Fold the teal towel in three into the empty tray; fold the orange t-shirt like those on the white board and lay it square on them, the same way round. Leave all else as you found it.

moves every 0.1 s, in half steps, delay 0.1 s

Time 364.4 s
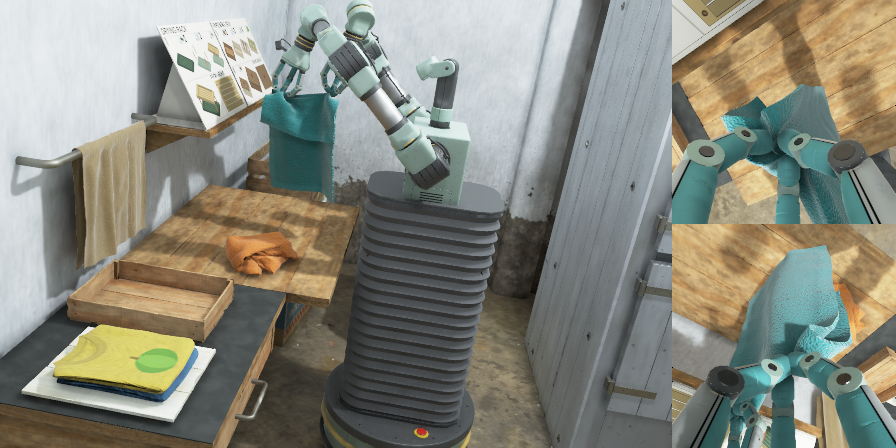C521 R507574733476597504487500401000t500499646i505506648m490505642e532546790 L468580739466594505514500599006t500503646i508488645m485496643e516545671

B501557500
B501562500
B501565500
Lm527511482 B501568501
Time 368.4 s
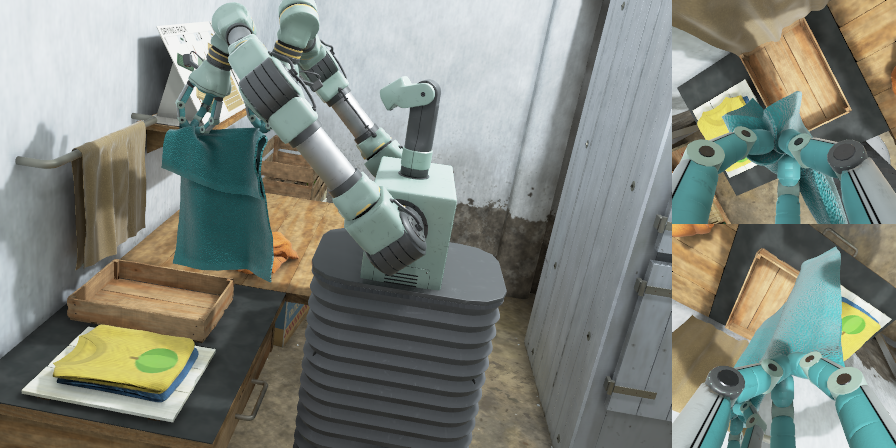C521 R470574589476597504487500401000t500499646i505506648m490505643e496546649 L431580595466594505514499599006t500503646i508488645m485496643e479545531

R501498499 L501498499
hold
hold
hold
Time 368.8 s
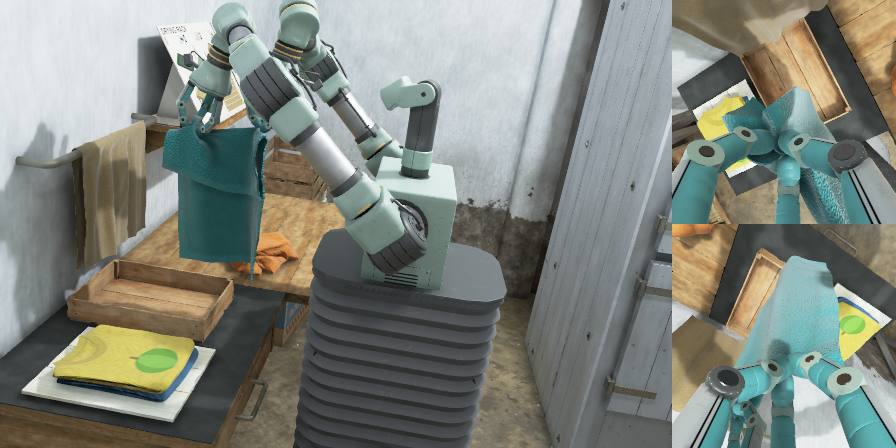C521 R470574589476597504487500401000t500499646i505506648m490505643e496546650 L431580595466594505514499599006t500503646i508488645m485496643e479545531

hold
hold
hold
hold
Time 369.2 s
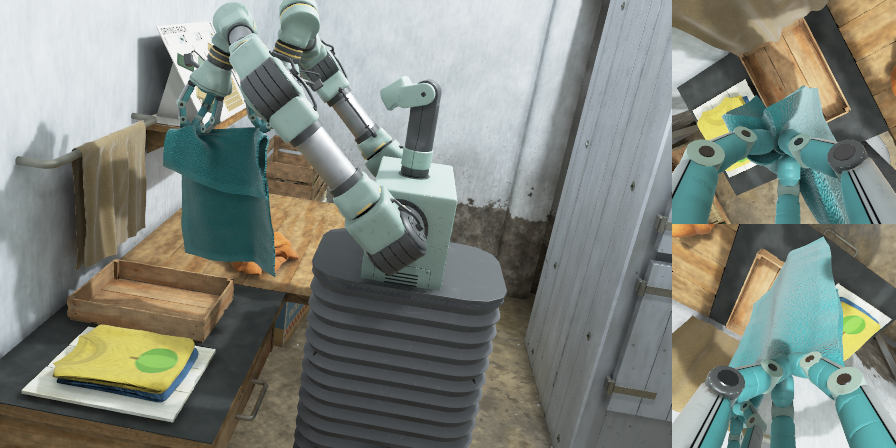C521 R470574589476597504487500401000t500499646i505506648m490505643e496546650 L431580595466594505514499599006t500503646i508488645m485496643e479545531

hold
hold
hold
hold
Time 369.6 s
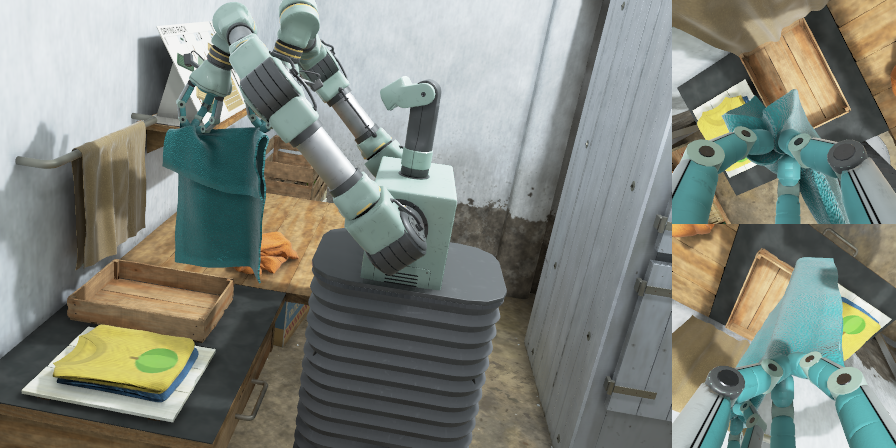C521 R470574589476597504487500401000t500499646i505506648m490505643e496546650 L431580595466594505514499599006t500503646i508488645m485496643e479545531

hold
hold
hold
hold
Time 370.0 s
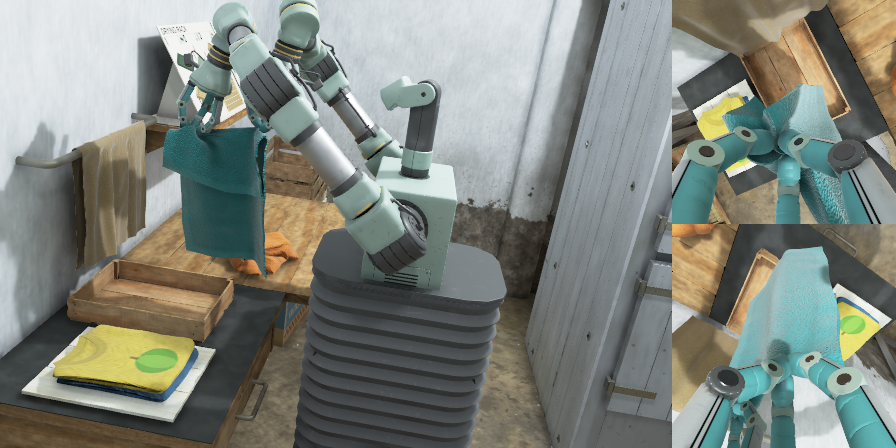C521 R470574589476597504487500401000t500499646i505506648m490505643e496546650 L431580595466594505514499599006t500503646i508488645m485496643e479545531

hold
hold
hold
hold
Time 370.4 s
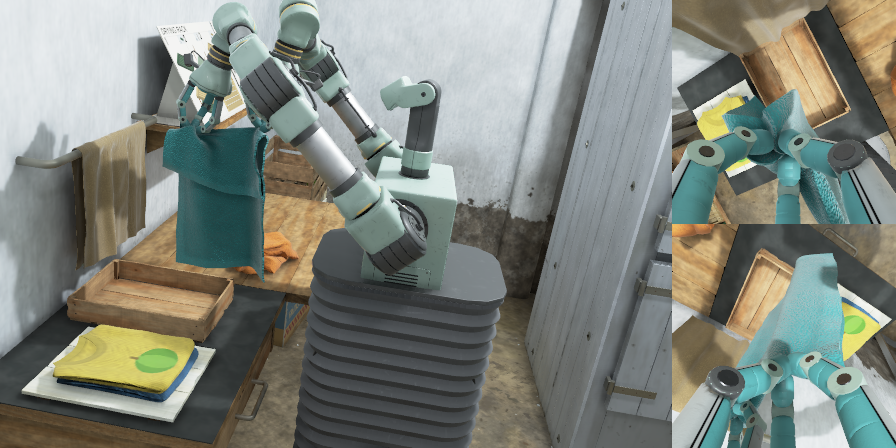C521 R470574589476597504487500401000t500499646i505506648m490505643e496546650 L431580595466594505514499599006t500503646i508488645m485496643e479545531

hold
hold
hold
hold
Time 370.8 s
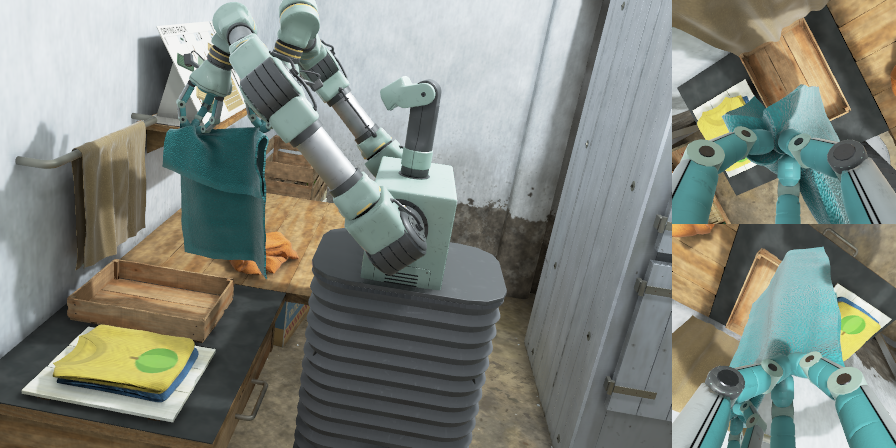C521 R470574589476597504487500401000t500499646i505506648m490505643e496546650 L431580595466594505514499599006t500503646i508488645m485496643e479545531

hold
hold
hold
hold
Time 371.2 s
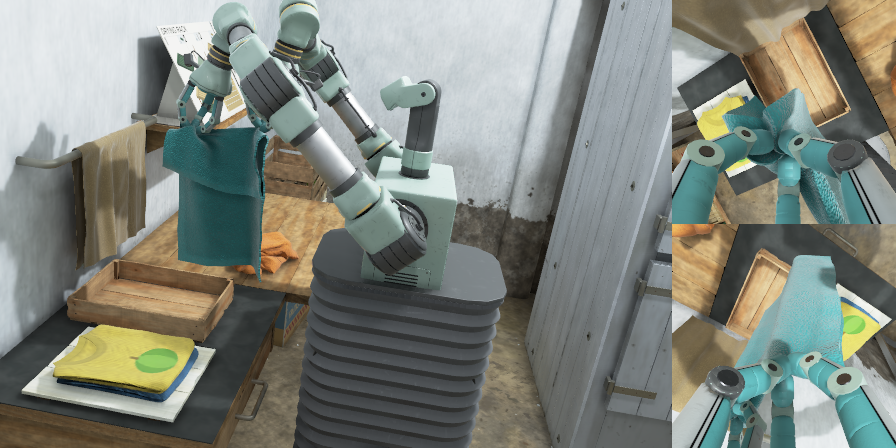C521 R470574589476597504487500401000t500499646i505506648m490505643e496546650 L431580595466594505514499599006t500503646i508488645m485496643e479545531

hold
hold
hold
hold
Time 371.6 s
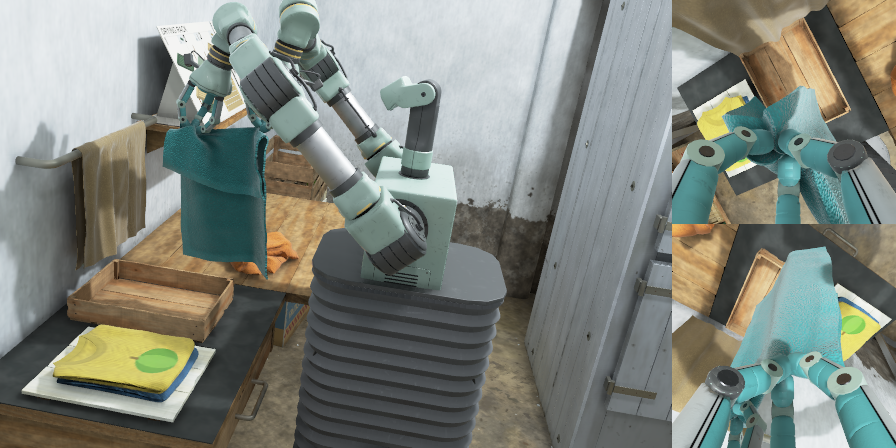C521 R470574589476597504487500401000t500499646i505506648m490505643e496546650 L431580595466594505514499599006t500503646i508488645m485496643e479545531

hold
hold
hold
hold
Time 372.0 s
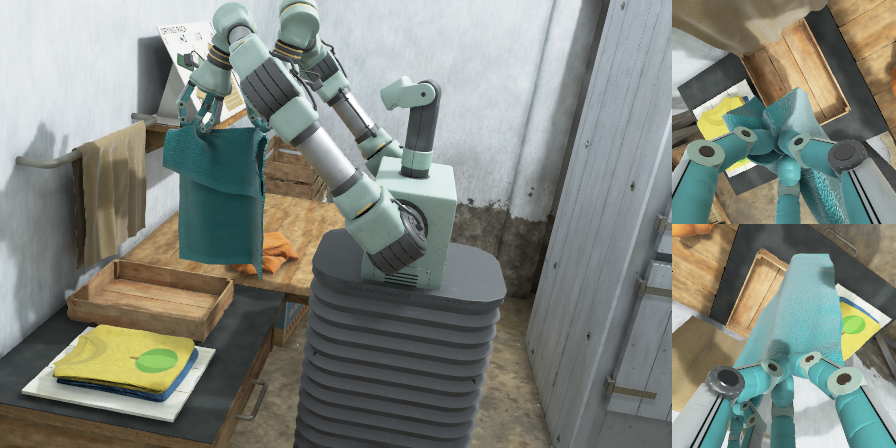C521 R470574589476597504487500401000t500499646i505506648m490505643e496546650 L431580595466594505514499599006t500503646i508488645m485496643e479545531

hold
hold
hold
hold
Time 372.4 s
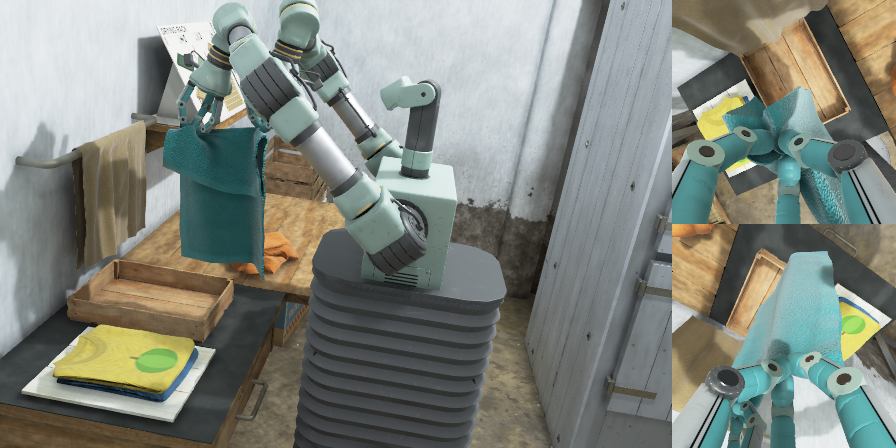C521 R470574589476597504487500401000t500499646i505506648m490505643e496546650 L431580595466594505514499599006t500503646i508488645m485496643e479545531

hold
hold
hold
hold
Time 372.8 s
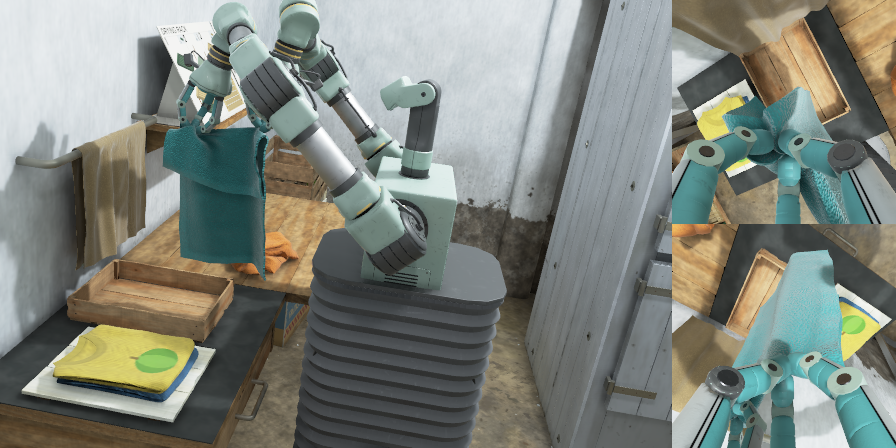C521 R470574589476597504487500401000t500499646i505506648m490505643e496546650 L431580595466594505514499599006t500503646i508488645m485496643e479545531

hold
hold
hold
hold
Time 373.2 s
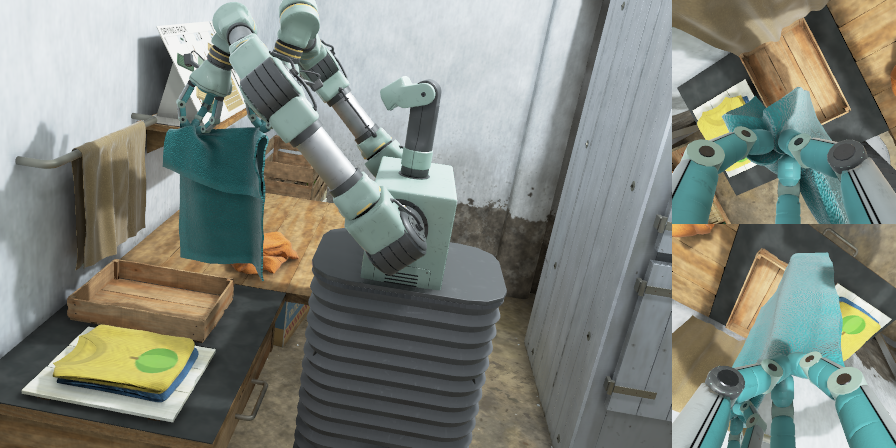C521 R470574589476597504487500401000t500499646i505506648m490505643e496546650 L431580595466594505514499599006t500503646i508488645m485496643e479545531

hold
hold
hold
hold
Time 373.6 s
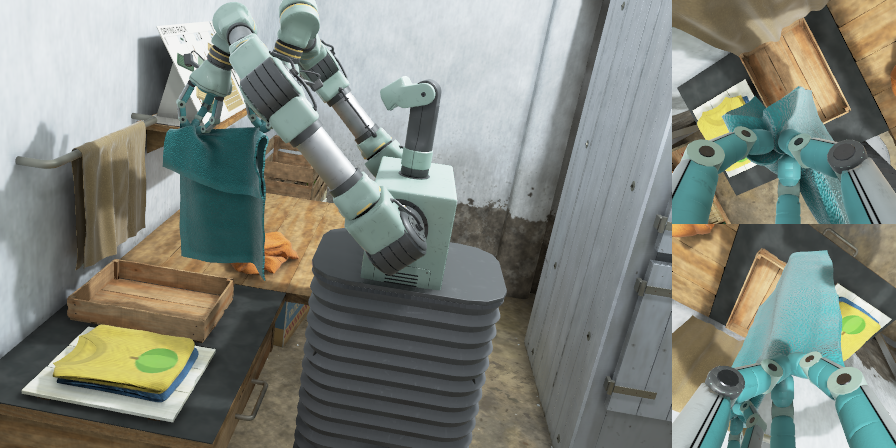C521 R470574589476597504487500401000t500499646i505506648m490505643e496546650 L431580595466594505514499599006t500503646i508488645m485496643e479545531

hold
hold
R499500499 L499500499
R494500500 L493500498
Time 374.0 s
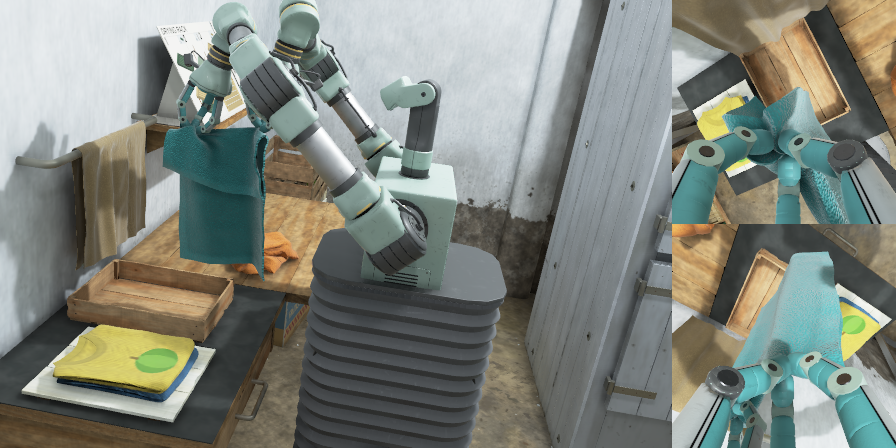C521 R470574589476597504487500401000t500499646i505506648m490505643e496546650 L431580595466594505514499599006t500503646i508488645m485496643e479545531

R489500499500500503500 L487502498
R486500499 L483502499500500503500
R483500499 L479502500
R480502499 L477502502
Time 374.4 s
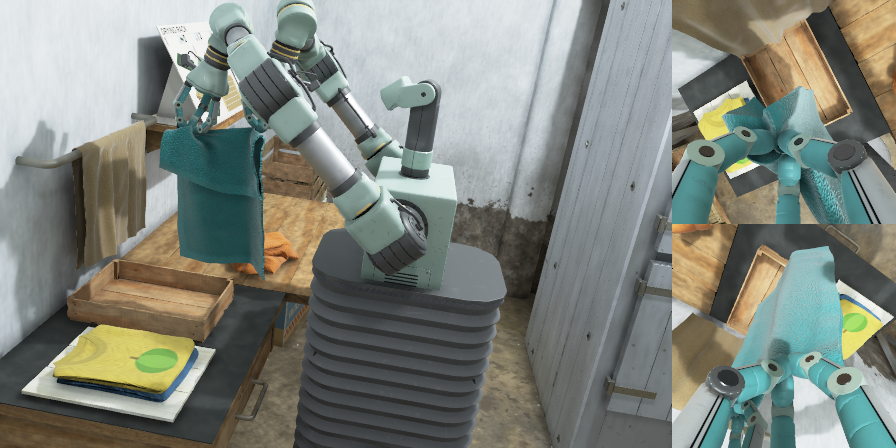C521 R468574589475597504487500401000t500499646i505506648m490505643e496546649 L429581595466594505514499599006t500503646i508488645m485496643e479546531

R477502499500500503500 L476506500500500503500
R475504499501500504500 L472508499
R472506499 L469508499501500504500
R470506500501502504500 L467508500501500504500
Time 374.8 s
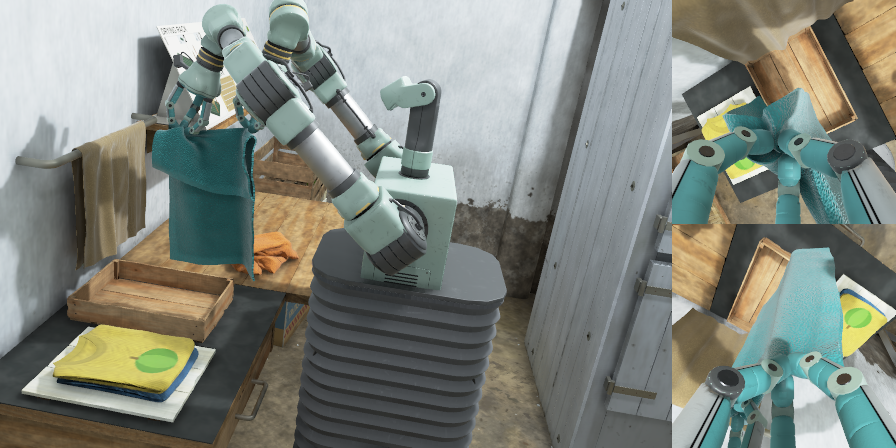C521 R462575589473596504487500401000t500499646i505506648m490505643e494547648 L424582595464593505514500599006t500503646i508488646m485496643e477548533

R469508499 L467510500501500504500
R467508500500500506500 L466514498501500504500
R467512500500500506500 L465514500500500506500
R467512500500500506500 L463516498500500506500
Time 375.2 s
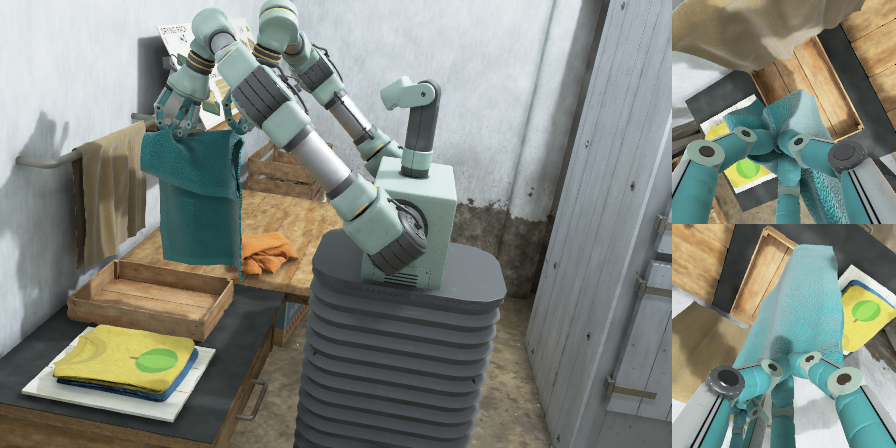C521 R456577589471596504486500401000t500499646i505506648m490505643e492549648 L417584595462592506514499599006t500503646i508488646m485496643e475551534

R466514498 L465516500500500506500
R466514498501500504500 L465518497
R466516496501500504500 L465520497501500504500
R466518496500500506500 L464524493
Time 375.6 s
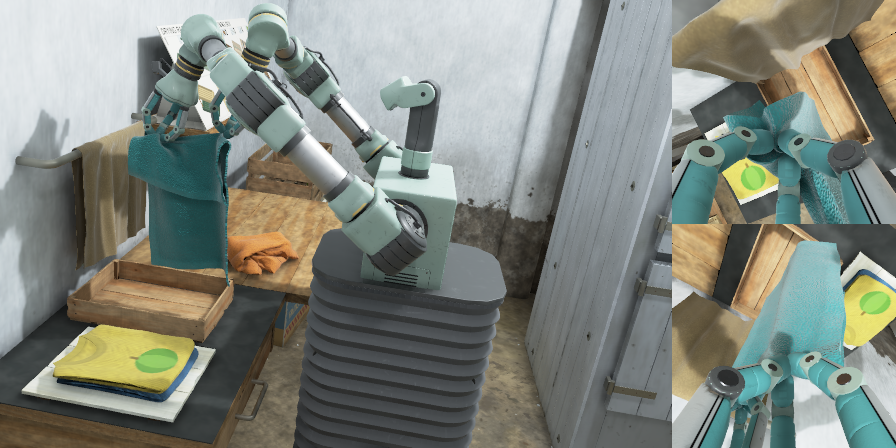C521 R450580589469595504486500401000t500499646i505506648m490505643e490551647 L411587595460592506514500599006t500503646i508488646m485496643e473553536

R465522491500500506500 L465528491501500504500
R465526489 L464528487
R467528484501500504500 L465532486
R468528483 L467534484500500503500
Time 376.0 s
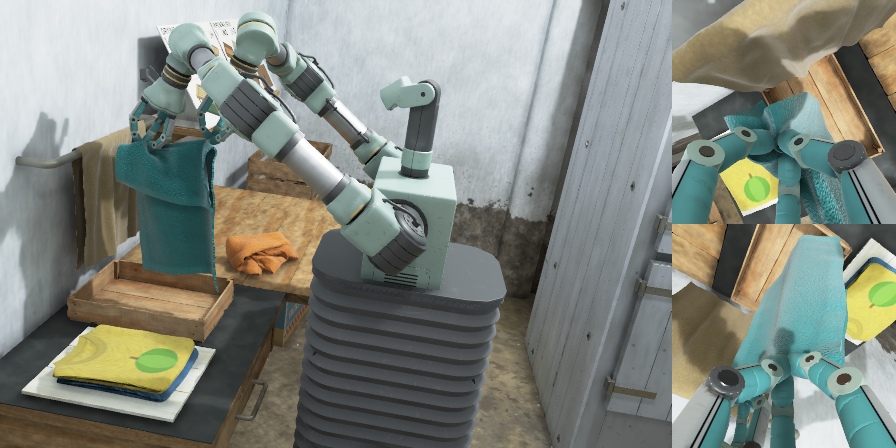C521 R442585588466594505486500401000t500499646i505506648m490505643e487556645 L403593593459591506514500599006t500503646i508488646m485496643e469558535

R472530482501500504500 L471536483
R477532481 L474536483501500504500
R482534481501500504500 L481534482
R488534481 L485536481
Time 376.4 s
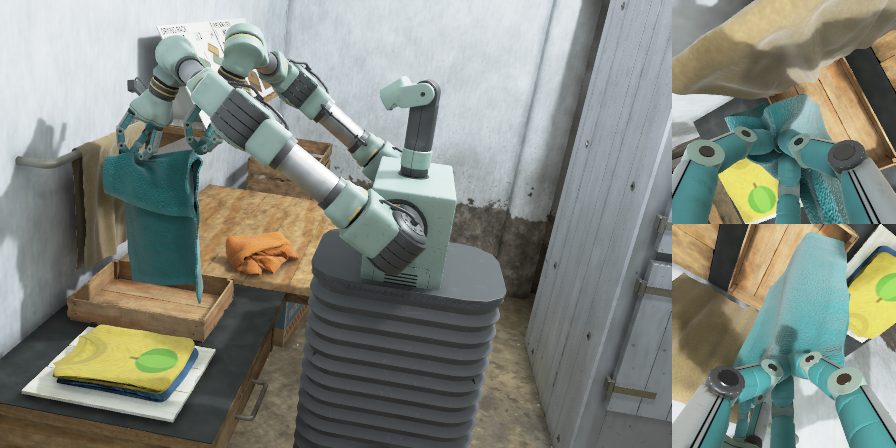C521 R436591585465593505486500401000t500499646i505506648m490505643e483560642 L398600590458590507514500599006t500503646i508488646m485496643e466562532

R492534480500500503500 L491536481
R494536481 L494538481499500501500
R495536480 L495534480
R497534479t500523483i470475469 L497532479
